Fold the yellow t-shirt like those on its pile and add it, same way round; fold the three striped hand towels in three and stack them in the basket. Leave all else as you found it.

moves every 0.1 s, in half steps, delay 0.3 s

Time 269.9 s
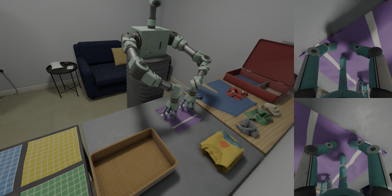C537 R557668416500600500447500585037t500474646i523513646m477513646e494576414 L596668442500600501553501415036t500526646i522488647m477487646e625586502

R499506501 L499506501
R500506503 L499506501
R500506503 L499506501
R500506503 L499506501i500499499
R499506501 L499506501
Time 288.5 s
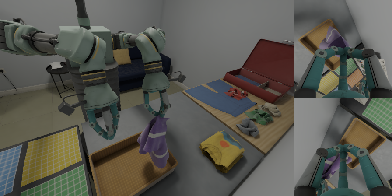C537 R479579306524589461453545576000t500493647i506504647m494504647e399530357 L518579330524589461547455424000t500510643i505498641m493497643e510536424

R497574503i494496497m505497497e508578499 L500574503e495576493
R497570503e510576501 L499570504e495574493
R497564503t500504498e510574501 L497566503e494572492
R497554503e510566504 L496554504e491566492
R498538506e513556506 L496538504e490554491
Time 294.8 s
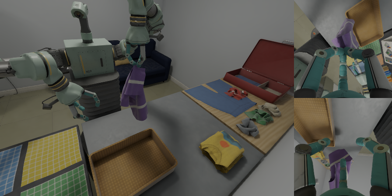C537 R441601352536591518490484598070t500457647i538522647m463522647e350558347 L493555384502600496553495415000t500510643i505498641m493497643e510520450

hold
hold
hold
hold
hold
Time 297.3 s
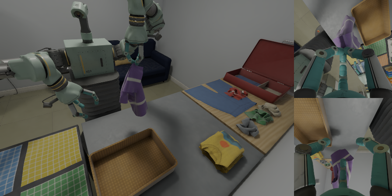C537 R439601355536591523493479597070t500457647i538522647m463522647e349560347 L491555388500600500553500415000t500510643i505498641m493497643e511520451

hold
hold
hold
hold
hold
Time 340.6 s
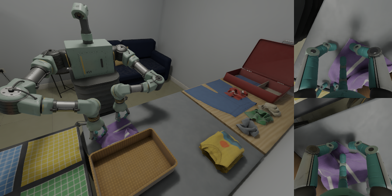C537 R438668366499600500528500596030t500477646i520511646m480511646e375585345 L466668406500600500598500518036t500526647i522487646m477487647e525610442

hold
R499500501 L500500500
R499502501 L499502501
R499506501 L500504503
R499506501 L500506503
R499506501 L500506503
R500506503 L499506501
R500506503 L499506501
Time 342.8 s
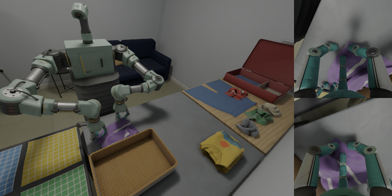C537 R438670366500600500528501596023t500481646i517510646m483510646e376586345 L466670405500600500598500519029t500522647i520488647m481489646e525611442

Ri496497500m503498501 Lt500496500i495503499m504502500
R497504503t500503501i496497500m503498501 Lt500496500i495503500m504502500
R497504503500500500500t500504501i496497500m503498501 Lt500496500
Ri495498500m504498500 L499504504t500496500i496502500m503502500
R497502503t500505500i495498500m504497500 Lt500496500i495503500m504502500
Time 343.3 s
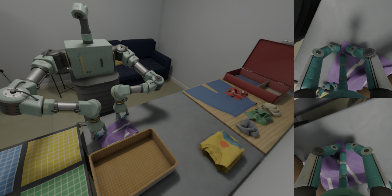C537 R438670366499600500528500596012t500487646i512507647m487508646e376586345 L466670405500600500598500519016t500515646i513492646m485491646e525611442

Rt500505500i495497500m505497500 Lt500496500
R497504503t500500499i494497499m501499499 L500504503t500495500i495503499m504502500
Rt500500499i493496499m501499499 L500504503t500495500i494503499m501500500
Rt500503498i495498497m503498498 L500504503t500498499i497502498
Rt500515493i483491488m518490489 L500504503t500487493i482510489m516509491
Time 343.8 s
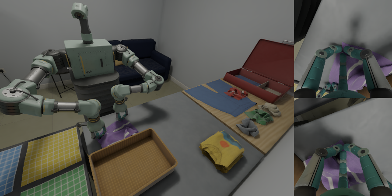C537 R438669366500600499528501596004t500491648i508504648m490506648e376586345 L465669405500600500598500518008t500511647i510495648m488493647e525611442

R499504499t500525485i472484475m531484477 Lt500477485i470518476m529517479
R497502500t500531478i464480463m538479465 L500502503t500469478i462522464m537521467
R497502503i464481465m537478466 L497502503m534520469
Li465523465
R497504503t500528479 Lt500471479
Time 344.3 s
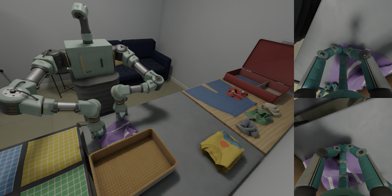C537 R438670366500600500528500596000t500494646i506502647m490506647e376586345 L466670405500600500598500518002t500508647i507494647m491495646e525611442

L497502503
R499504501 L497504503
R500504503 L497504500i468523467m531520470
hold
L496504502
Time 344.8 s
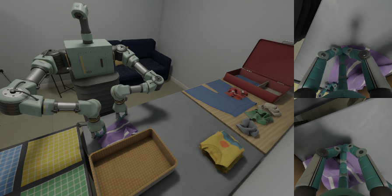C537 R438670366500600500528500596000t500494646i506502647m490506647e376587345 L465669405500600500598500519000t500507646i503494646m494495645e525611442

R500502503 L496502502
R500504503 L494502500
hold
L496504502
R500502503
hold
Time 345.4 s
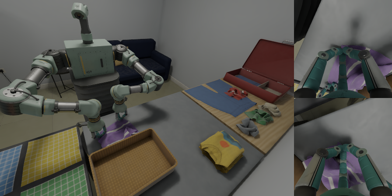C537 R438670366500600500528500596000t500494646i506501647m490506647e376587345 L465669405500600500598500519000t500507646i503494646m493495645e524611441

hold
L499502501
R500498503 L499498501
R500488503e503490500 L499486501e499488501
R500468503e503470500 L499468501e499470501
R500446503e501450501 L497446503e500450500
R499428501e500436500 L497428503e501436499
R497426503e500434500 L497428503e501434499
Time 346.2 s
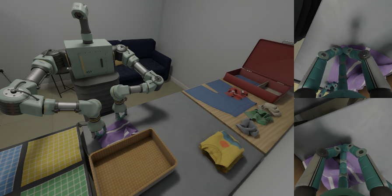C537 R438669366499600500528500596000t500494646i506501647m490506647e376586345 L465669405500600500598500519000t500507646i503494646m493495645e524611441

R497430503e500436500 L499430501e501436499
R497438503e501442501 L499438501e500440500
R499440501e501444501 L499440501e500442500
R500448503e503448500 L500446503e499446501
R500460503e504460501 L500460503e499456504
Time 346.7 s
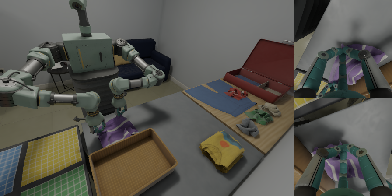C537 R438657366499600500528500596000t500494646i506501647m490506647e376575345 L464657405500600500598500518000t500507646i503494646m493495645e524600441

hold
hold
R499496501 L499498501
hold
hold
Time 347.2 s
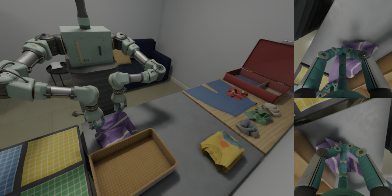C537 R438649366499600500528500596000t500494646i506501647m490506647e376566345 L465649405500600500598500519000t500507646i503494646m493495645e524590441

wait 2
R500472500500502500500 L507470495
R504446498500504500500 L515446489500502500500
R505422497500506500500 L522422482500504500500
R505414497500506500500 L526414480
R505412497500506500500 L526412480500504500500
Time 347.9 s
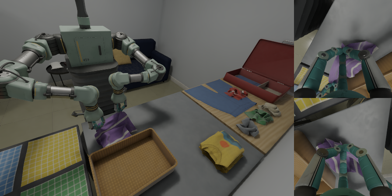C537 R438649366499600500528500596000t500494646i506501647m490506647e376565345 L465648405500600500598500519000t500507646i503494646m493495645e524590441

R505412497500506500500 L527412478500504500500
R505410497500506500500 L527412478500506500500
R505412497500506500500 L526412477
R505412497500506500500 L526412477500506500500
R505412497500506500500 L524412479
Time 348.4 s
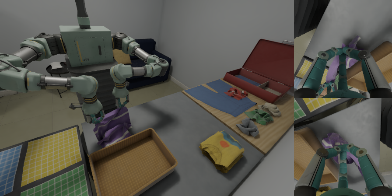C537 R440634365500600500532500595000t500494646i506501647m490506647e375556345 L469634401500600500599500516000t500507646i503494646m493495645e527579440

R505412497500508500500 L526412480500504500500
R505412497 L526412480500504500500
R505412497500508500500 L527412478499504499500
R505410497 L526412480499506499500
R505406497500506500500 L522408482
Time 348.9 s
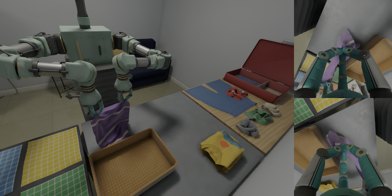C537 R441618364500600500535500594000t500494646i506501647m490506647e375546346 L474617396500600500599500513000t500507646i503494646m494495645e529566439

R505402497500506500500 L518402486500504500500
R505398497 L515398486500504500500
R505398497500506500500 L513396488500504500500
R507396495 L511396488500504500500
R507396498500504500500 L511396488500504500500
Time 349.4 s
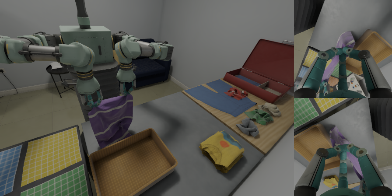C537 R442601363500600500539500592000t500494646i506501647m490506647e374536348 L479601392500600500599500510000t500507646i503494646m494495645e529554440

R508396497500504500500 L511396488500504500500
R505398497499504499500 L512398489500504500500
R505398497499506499500 L512398489
R505396497 L512398489500504500500
R505396497500506500500 L512396489
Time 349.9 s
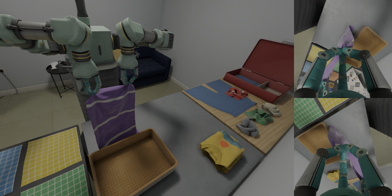C537 R444582362500600500542500591000t500494646i506501647m490506647e374524352 L482582389500600500600500507000t500507646i503494646m494495645e527539440

R505396497 L512396489500504500500
R507398495500504500500 L512396489499504499500
R505402497500504500500 L509400490
R504426498 L507426493
L503454497
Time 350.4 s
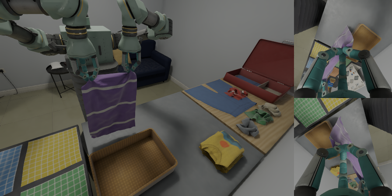C537 R445562361500600500545500589000t500494646i506501647m490506647e375513357 L485563387500600500600500505000t500507646i503494646m494495645e523524442

L500482500500502500500
hold
hold
hold
hold
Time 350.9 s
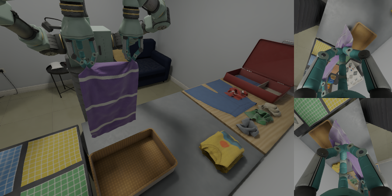C537 R446550360500600500547500588000t500494646i506501647m490506647e377505363 L486550385500600500600500504000t500507646i503494646m494495645e518514443

hold
L499496504
hold
hold
hold
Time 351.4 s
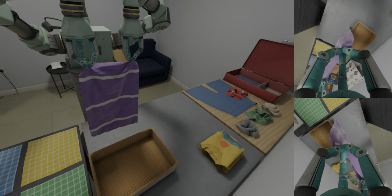C537 R446550360500600500547500588000t500494646i506501647m490506647e377505363 L486550385500600500600500503000t500507646i503494646m494495645e518514443

hold
hold
R497498503
hold
hold
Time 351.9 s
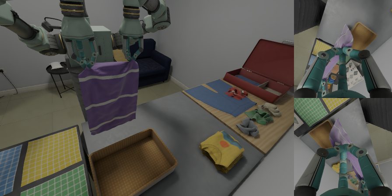C537 R446550360500600500547500588000t500494646i506501647m490506647e377505363 L486550385500600500600500503000t500507646i503494646m494495645e518514443

hold
hold
hold
hold
hold
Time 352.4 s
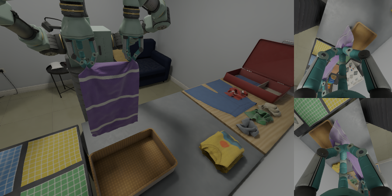C537 R446550360500600500547500588000t500494646i506501647m490506647e377505363 L486549385500600500600500503000t500507646i503494646m494495645e518514443

hold
hold
hold
hold
R506498487496500499500 L508498488497500497500
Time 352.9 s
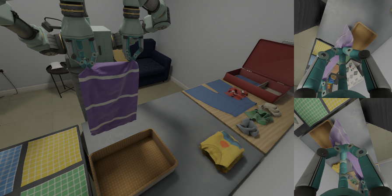C537 R446550360500600500547500588000t500494646i506501647m490506647e377505363 L486550385500600500600500503000t500507646i503494646m494495645e518514443

R517498472491500495500 L518498473491500495500
R526500459488500492500 L527498460488500492500
R530500454487500491500 L533500454487500491500
R531500453487500491500 L534500453487500491500
R531498453485500492500 L534500453487500491500
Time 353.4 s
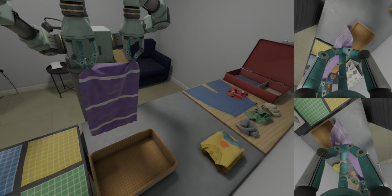C537 R448550358501600498547501588000t500494646i506501647m490506647e378505363 L488549383501600498600499503000t500507646i503494646m494495645e517514443

R531498453485500492500 L531498453487500491500
R531496453485500492500 L531498453487500491500
R531498453487500491500 L533498454487500491500
R531498453487500491500 L533498454485500492500
R530500451487500491500 L533498454485500492500
